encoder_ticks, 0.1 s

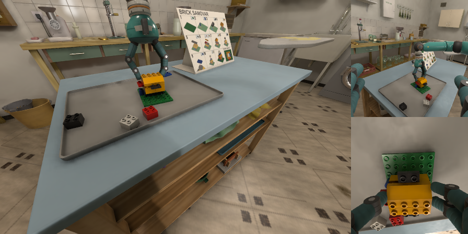R joints 83 68 -63 87 -82 92 -31, 498 -287 855, -22 9 -97, -37 -93 -1, 60, tips 0 -39 145, 12 38 147, -12 38 146. L joints 21 53 31 141 -72 54 -104, 377 175 1136, 46 -89 -7, -89 -46 4, 126, tips 0 75 145, 12 -74 147, -12 -74 147. Torso joints 432. Base. Head -46 38. Camera 163 -62 980, 55 -57 -61, -72 -70 0
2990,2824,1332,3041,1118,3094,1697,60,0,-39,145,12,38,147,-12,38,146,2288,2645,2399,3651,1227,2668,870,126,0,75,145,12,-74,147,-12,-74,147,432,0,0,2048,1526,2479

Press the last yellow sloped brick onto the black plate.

2990,2825,1334,3042,1120,3094,1697,64,0,-42,145,12,41,147,-12,41,146,2288,2645,2399,3651,1226,2668,870,126,0,75,145,12,-74,147,-12,-74,147,432,0,0,2048,1526,2479
